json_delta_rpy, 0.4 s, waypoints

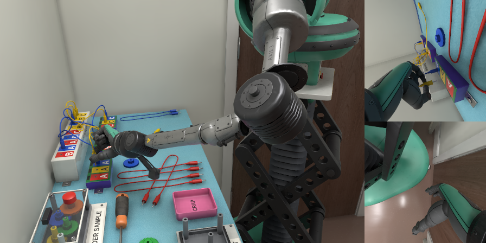R -21 -270 450, -68 -6 -73, 73 -6 -68, 96, tips 15 -12 123, 21 106 124, 4 106 125, -13 107 122, -28 104 102. L 464 400 877, 83 35 -44, -41 91 -5, 2, tips 18 -33 106, 19 -55 108, 7 -45 63, -10 -43 56, -22 -42 51. Base. Camera -103 953 1319, 40 -81 -42, -90 -43 -3

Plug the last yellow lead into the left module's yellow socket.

{"right": {"position": {"x": -0.2, "y": -0.2, "z": 0.3}, "thumb": {"thumb_x": 0.0, "thumb_y": 0.1, "thumb_z": 0.0}, "index": {"index_x": 0.0, "index_y": -0.1, "index_z": 0.0}, "middle": {"middle_x": 0.0, "middle_y": -0.1, "middle_z": 0.0}, "ring": {"ring_x": 0.0, "ring_y": -0.1, "ring_z": 0.0}}, "left": {"position": {"x": 0.1, "y": 0.1, "z": -6.2}, "rotation": {"roll": 0.0, "pitch": -0.1, "yaw": 0.1}, "grip": 0.00, "thumb": {"thumb_x": -0.5, "thumb_y": 0.3, "thumb_z": -1.1}, "index": {"index_x": 0.9, "index_y": 3.1, "index_z": -2.2}, "middle": {"middle_x": 0.0, "middle_y": 0.0, "middle_z": 1.1}, "ring": {"ring_x": 0.0, "ring_y": 0.0, "ring_z": 2.0}, "little": {"little_x": 1.0, "little_y": 1.0, "little_z": 1.0}}, "base": {"forward": 0.0, "left": -0.1, "turn_left": 0.0}}
